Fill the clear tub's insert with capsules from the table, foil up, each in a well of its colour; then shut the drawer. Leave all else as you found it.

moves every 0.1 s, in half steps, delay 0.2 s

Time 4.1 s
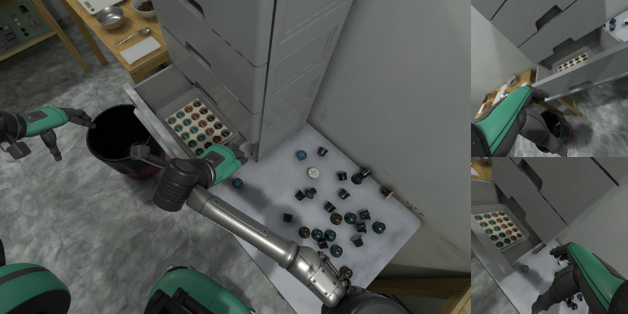C564 R487637309499600500554501584096t515488623i521606624m504606625r487607622l472604602e542602237 L390644337500600499447499415096t515512623i521394624m504394625r487393622l472396602e350651261

hold
Lm500502500
Li498500500m500519499r500511501l500502501
Li496500500m500544485r500542494l502524507
Li495500500m501554462r502563467l506554496
Lm502539457r503549448l507560468
Li498500500m502516471l505536455
Lm501503489l501509466
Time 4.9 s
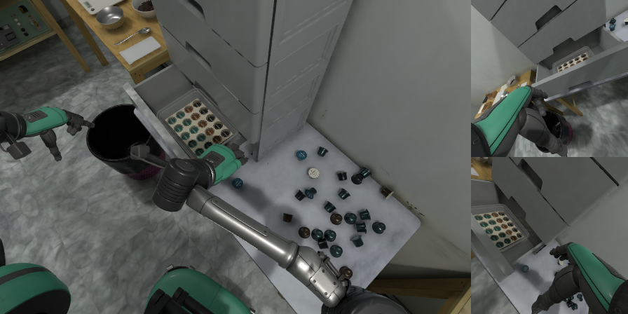C564 R487637309499600500554500584096t515488623i521606624m504606625r487607622l472604602e542602237 L390644337500600499447499415080t515512623i517394624m505441607r488440612l474426609e350651261

Lm500501494l500499485
Lm500500495r500499495
Rm500498500 Ll500500497
Ri498500500m500481499r500489501l500498501 Lr500500498
Ri496500500m500456485r500458494l502476507 Lr500500499
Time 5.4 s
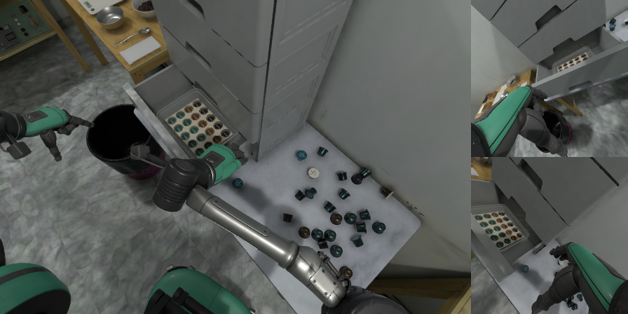C564 R487637309499600500554500584096t515488623i521606624m504606625r487607622l472604602e542602237 L390644337500600499447499415072t515512623i515394624m506456575r490460568l479461561e350651261

Ri495500500m502446462r502437467l506446496
Rm502461457r503451448l507440468
Ri498500500m502484471l505464455
Rl501491466
Rm500499494l500501485
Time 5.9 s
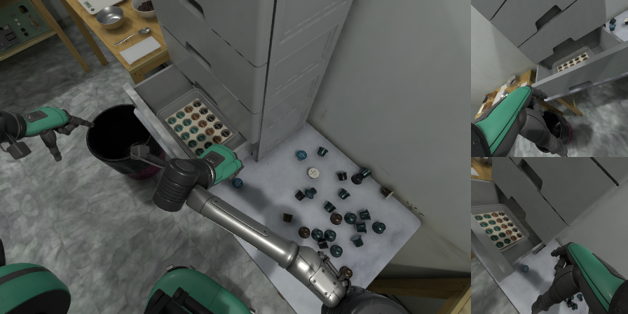C564 R487637309499600500554500584072t515488623i516604624m506545584r490540579l478540585e542602237 L390644337500600499447499415072t515512623i515394624m506456574r490460566l478461559e350651261

Rm500500495r500501495
R498500500500500502500l500500497
R494504497499502506500
R488510496498504516500e507504495
R479516493496504528500e514504490
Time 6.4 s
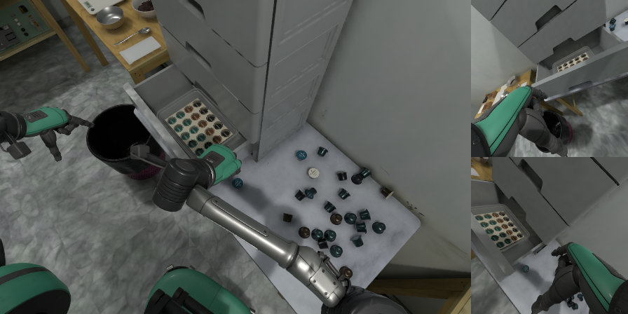C564 R487637309498600500554501584072t515488623i515606624m506543574r490540566l478539560e542602237 L390644337500600499447499415072t515512623i515394624m506456574r490460566l478461559e350651261

R471520490495508540500e518510486
R461522487491514551500e522520485
R452516481487518563500e525520481
R446508478484526572500e530520476
R442494478478532584500e530522472
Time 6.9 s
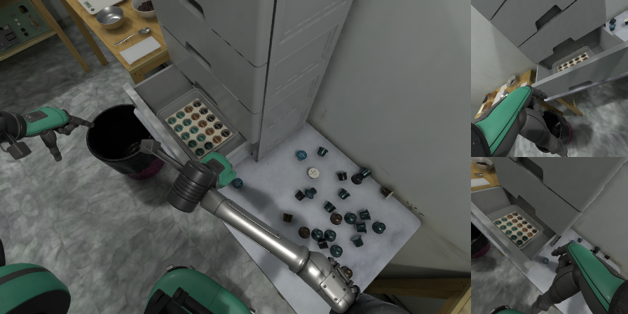C564 R479641307470595497556520580072t515488623i515606624m506543574r490540566l478539559e545604235 L390644337500600499447499415072t515512623i515394624m506456574r490460566l478461559e350651261

R442482478471540593500e533528466
R450462481462548600500e533528462
R461444489453554607500e536530457
R482428502444560611500e535532454
R508418515436566616500e535532448
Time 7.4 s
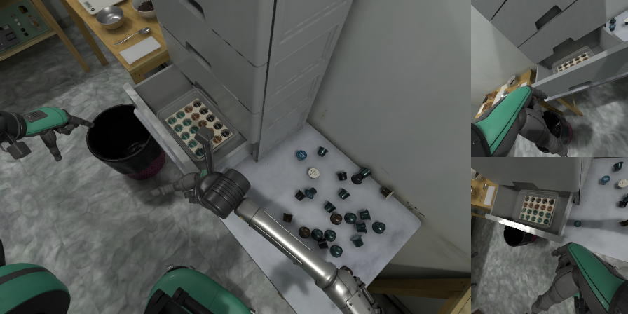C564 R460635301407537505535581546072t515488623i515606624m506543574r490540566l478539559e553610227 L390644337500600499447499415072t515512623i515394624m506456574r490460566l478461559e350651261

R540418530427568621500e534532444
R571426542420568624500e530532442
R604442553414568625500e529530439
R630468554412568627500e525530439
R651500549412568627500e523530437
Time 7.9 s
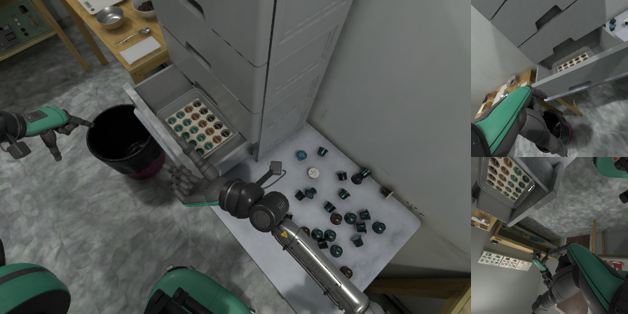C564 R471612311436462566443582492072t515488623i515606624m506543574r490540566l478539559e562618213 L390644337500600499447499415072t515512623i515394624m506456574r490460566l478461559e350651261

R662530539416568628500
R664560523420568626500
R659586502425568621500e511520437
R648604480432568614500e508520439
R632616462437568606500e506514444
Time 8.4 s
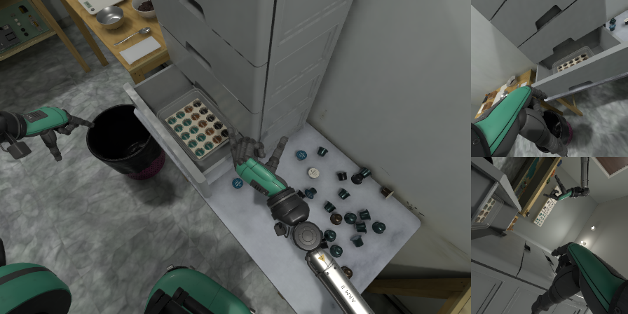C564 R515620322520508598405476522072t515488623i515606624m506543574r490540566l478539559e567622197 L390644337500600499447499415072t515512623i515394624m506456574r490460566l478461559e350652262

R614618447442568597500e505506448
R594612434448566588500e505500452 L500498500
R573604425453564576500e502500458
R555592423459558563500e501500464
R540576427465552552500e500496470
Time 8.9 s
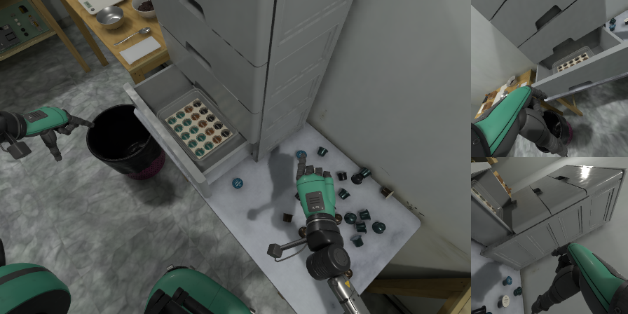C564 R546653307527579556482447583072t515488623i515606624m506543574r490540566l478539559e569625182 L390644337500600499447499415072t515512623i515394624m506456574r490460566l478461559e350651261

R529564433470544542500
R520548446476536531500
R512536459481526522500
R506520475488514513500
R504506488495506505500
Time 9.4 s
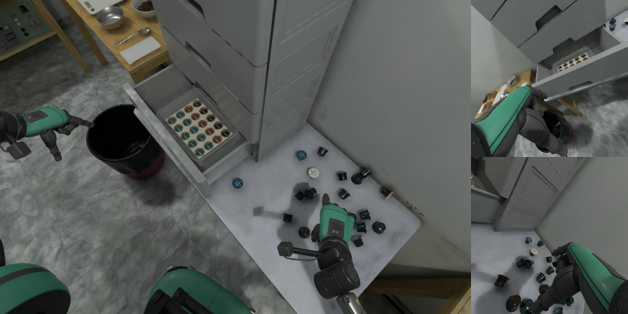C564 R554670289508596526533473590072t515488623i515606624m506543574r490540566l478539559e569625174 L390644337500600499447499415072t515512623i515394624m506456574r490460566l478461559e350651261

R503500496498502502500
R500500500
hold
hold
B502505498
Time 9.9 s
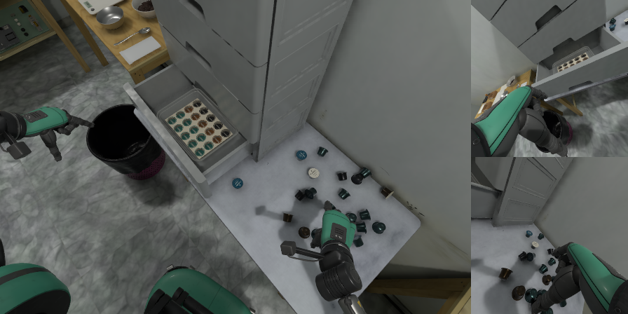C564 R554673286503598521541480589072t515488623i515606624m506543574r490540566l478539559e569624173 L390644337500600499447499415072t515512623i515394624m506456574r490460566l478461559e350651261

B508515495
B515528491
B521539488
B525547485
B527551483
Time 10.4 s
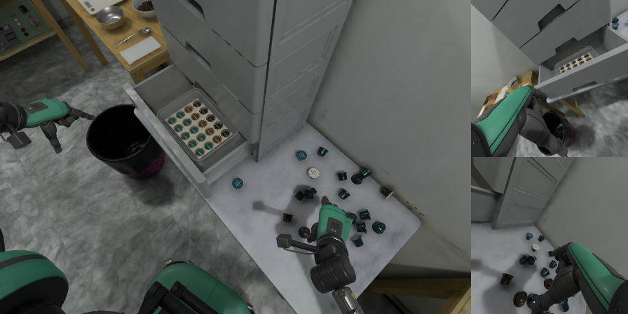C564 R552673291504598521542479588072t515488623i515606624m506543574r490540566l478539559e565624177 L388643345499600500446500416072t515512623i515394624m506456574r490460566l478461559e347651269

B527550483
B524544485
B519535488
B512524492
B506511497
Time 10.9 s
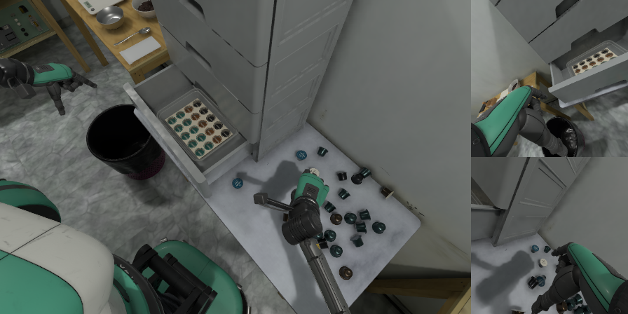C564 R542673311505598520547480586072t515488623i515606624m506543574r490540566l478539559e550625195 L382644375500600499441499419072t515512623i515394624m506456574r490460566l478461559e338651299

hold
hold
hold
hold
hold
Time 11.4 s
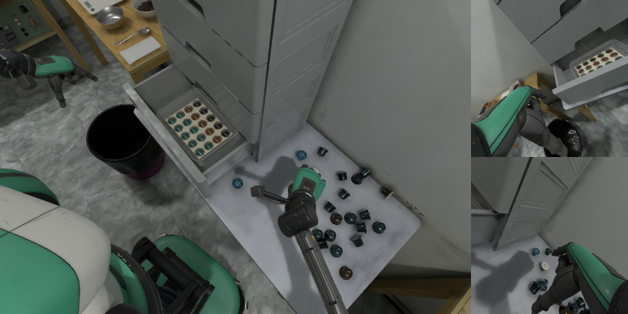C564 R542673313505598520548480585072t515488623i515606624m506543574r490540566l478539559e546625200 L382643378499600500440499420072t515512623i515394624m506456574r490460566l478461559e336651307

hold
hold
R513500492496500501500t500503501i500498501 L519498497500502500500t500497501i500502501
R524502485492502503500t500508502i500492502 L539502497500506500500t500492502i500508502
R535504481490504503500t500511501i500488501 L555502495500508500500t500489501i500512501
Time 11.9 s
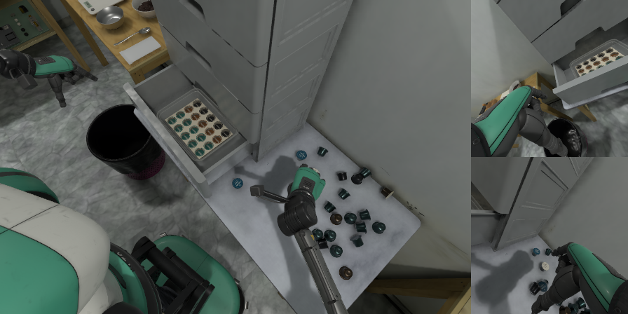C564 R541673314505598520548480586072t515488623i515606624m506543574r490540566l478539559e546625200 L382644378500600499440499420072t515512623i515394624m506456574r490460566l478461559e336651307

R541506477488504502500t500512500i500489500 L565502495500508500500t500488500i500511500
R546506474487502504500t500510500i500493499 L575500494500510498500t500490500i500507499
R546506472487504504500t500510500i500492500 L580502493500510498500t500490500i500508500
R542504475487504504500t500512500i500488500 L582502491502510498500t500488500i500512500
R537504479488502502500t500511500i500489500 L584502491502512498500t500489500i500511500
